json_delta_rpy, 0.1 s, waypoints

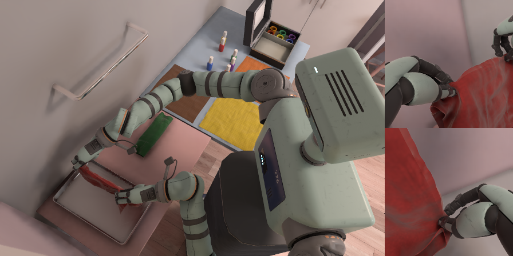R 630 -87 180, 50 3 -86, 63 67 39, 0, tips 17 46 101, 19 56 104, 4 35 102. L 488 2 178, 61 -32 -72, -75 -54 -39, 0, tips 15 -51 101, 18 -62 105, 3 -57 104. Base. Camera 379 240 969, -11 -50 -86, -99 4 11

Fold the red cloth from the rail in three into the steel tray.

{"right": {"position": {"x": 6.4, "y": 7.8, "z": -9.2}, "rotation": {"roll": 0.0, "pitch": -0.1, "yaw": -0.2}, "thumb": {"thumb_x": -1.4, "thumb_y": 14.4, "thumb_z": -9.4}, "index": {"index_x": -1.9, "index_y": -12.4, "index_z": -4.1}, "middle": {"middle_x": 0.2, "middle_y": -3.7, "middle_z": -2.4}}, "left": {"position": {"x": 4.7, "y": 9.3, "z": -8.9}, "rotation": {"roll": -0.6, "pitch": -0.4, "yaw": -1.2}, "thumb": {"thumb_x": 1.2, "thumb_y": -14.4, "thumb_z": -8.3}, "index": {"index_x": -0.9, "index_y": 13.0, "index_z": -3.2}, "middle": {"middle_x": 0.7, "middle_y": 3.5, "middle_z": -1.3}}, "base": {"forward": 0.0, "left": 0.3, "turn_left": 0.0}}
